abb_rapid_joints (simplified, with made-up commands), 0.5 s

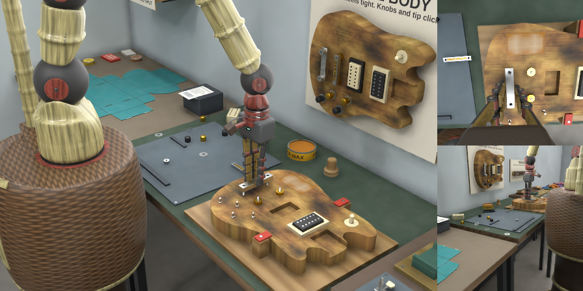R joints 22 10 41 102 0 27 -31, 466 -178 921, 0 0 -100, 16 -99 0, 19. Torso joints 288. Base. Camera -166 -1270 1695, 38 79 -47, 90 -44 -2
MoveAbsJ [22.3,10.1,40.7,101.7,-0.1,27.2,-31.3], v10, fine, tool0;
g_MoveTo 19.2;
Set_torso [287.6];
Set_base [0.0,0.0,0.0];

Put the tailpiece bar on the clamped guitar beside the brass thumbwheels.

MoveAbsJ [22.3,11.2,41.3,101.3,-0.1,26.0,-31.3], v30, fine, tool0;
g_MoveTo 0.2;
Set_base [0.0,-0.1,0.0];
